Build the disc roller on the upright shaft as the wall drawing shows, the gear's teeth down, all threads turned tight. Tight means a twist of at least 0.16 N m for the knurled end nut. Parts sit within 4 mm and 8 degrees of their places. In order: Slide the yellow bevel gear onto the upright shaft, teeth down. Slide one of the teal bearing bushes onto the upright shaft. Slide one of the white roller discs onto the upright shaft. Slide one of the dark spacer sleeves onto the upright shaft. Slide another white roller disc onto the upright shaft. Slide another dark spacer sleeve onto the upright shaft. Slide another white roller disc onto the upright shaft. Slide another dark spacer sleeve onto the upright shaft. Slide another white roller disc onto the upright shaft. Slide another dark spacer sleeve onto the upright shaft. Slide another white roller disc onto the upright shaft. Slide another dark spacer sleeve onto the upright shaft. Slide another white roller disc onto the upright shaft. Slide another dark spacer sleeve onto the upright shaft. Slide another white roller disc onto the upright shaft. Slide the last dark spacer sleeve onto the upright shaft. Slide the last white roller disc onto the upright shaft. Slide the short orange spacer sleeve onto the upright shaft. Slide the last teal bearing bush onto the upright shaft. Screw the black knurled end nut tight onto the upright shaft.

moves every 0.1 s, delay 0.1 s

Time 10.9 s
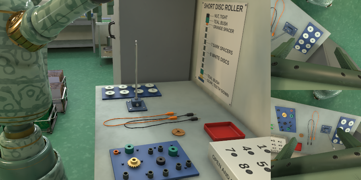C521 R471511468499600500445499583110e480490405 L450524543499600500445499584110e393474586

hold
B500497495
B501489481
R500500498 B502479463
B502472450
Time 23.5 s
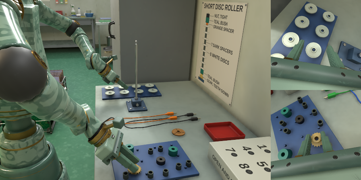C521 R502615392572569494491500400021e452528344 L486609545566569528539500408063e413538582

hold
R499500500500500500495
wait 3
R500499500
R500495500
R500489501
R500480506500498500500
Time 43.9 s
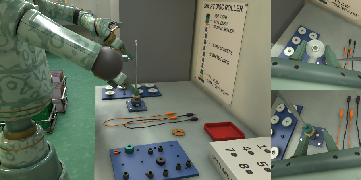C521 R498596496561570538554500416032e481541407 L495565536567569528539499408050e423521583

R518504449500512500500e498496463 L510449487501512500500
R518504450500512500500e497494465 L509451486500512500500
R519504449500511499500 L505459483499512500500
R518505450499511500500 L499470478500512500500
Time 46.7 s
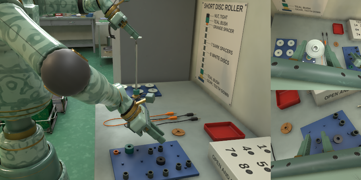C521 R524608418572570500500500400028e467532359 L502539510572569498498500400050e432508576

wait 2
L500502500
L500504501
L499505500
L499504500
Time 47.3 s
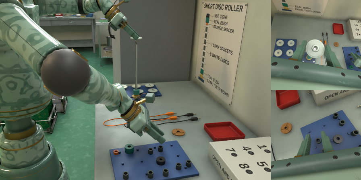C521 R524608418572570500500500400028e467532359 L502540511572569498498500400050e432508576

L499504500
L500505500
L500505500
L499505500
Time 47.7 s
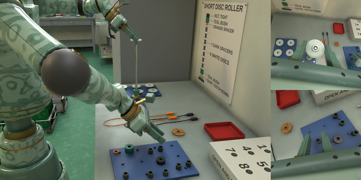C521 R524608418572570500500500400028e467532359 L502542511572569498498500400050e432510576

L499505500
L500505500
L500505500
L499505500
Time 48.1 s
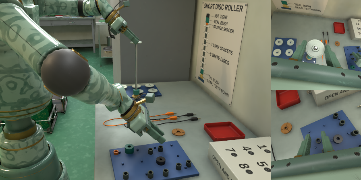C521 R524608418572570500500500400028e467532359 L502544511572569498498500400050e432511576

L499505500
L499505500
hold
hold
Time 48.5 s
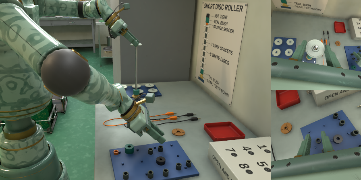C521 R524608418572570500500500400028e467532359 L502546511572569498498500400050e432513576

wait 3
L499498500
hold
L498499500
hold
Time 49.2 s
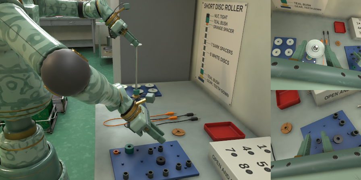C521 R524608418572570500500500400028e467532359 L502546511572569498498500400050e432513576

hold
R499504500 L498509500
R499510499 L499520500
R499515499 L499531500
R499518500 L499539500
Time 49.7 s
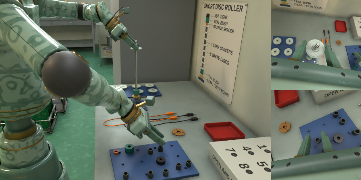C521 R524611418572570500500500400028e467533360 L502552511572569498498500400050e431515576

R499515500 L499543500
R499510500500499500484 L499543500
R500504500 L499542500
R499502500500500500500 L499543500
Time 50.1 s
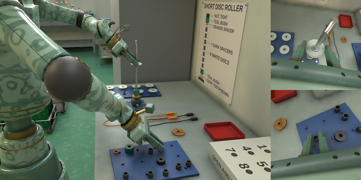C521 R524617418572570501501500400016e467536362 L502571511572569498498500400050e429526575

R499501500 L500542500
R499501500500500500496 L499542499
L499539499
R499500500 L499533500
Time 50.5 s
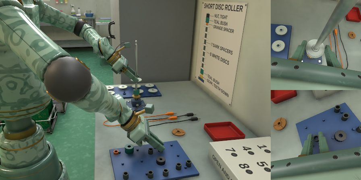C521 R524617418572569500501500400016e467536362 L503590511572569498498500400050e427536572

R499496500 L499522500
R499491501 L499511500500500500513
R499480505500499500500 L499504500
R498471510500497500500
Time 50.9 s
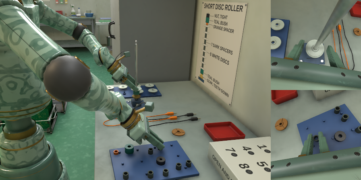C521 R524614418572570501501500400016e467536361 L503598510572569498498500400063e426541570

R496466520500495500500e506486498 L500499500
R494464529500493500500e509487503 L499498500
R493465535500491500500 L496496500
R492464538500490500500 L490493501
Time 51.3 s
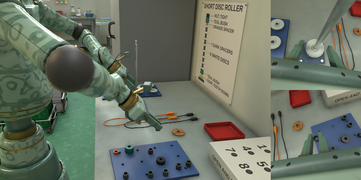C521 R522599428572569507510500401016e469530360 L502598510572569498498500400063e426541570

R491464538500490500500 L479490501
R491463538500489500500 L470488503
R491464538500489500500 L469490512500498500500
R492464538500490500500 L475494523500497500500
